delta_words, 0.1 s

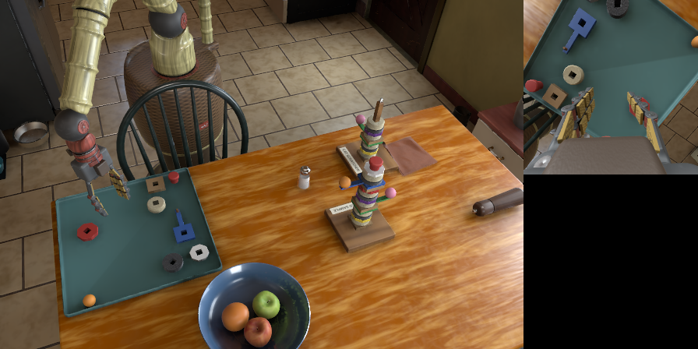R -424 1024 844, 16 98 -8, -54 2 -84, 69. Base. Camera 1130, 1 73 68, 100 -1 0

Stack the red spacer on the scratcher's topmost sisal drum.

R left 46 down 13 near 21 tipaway 0
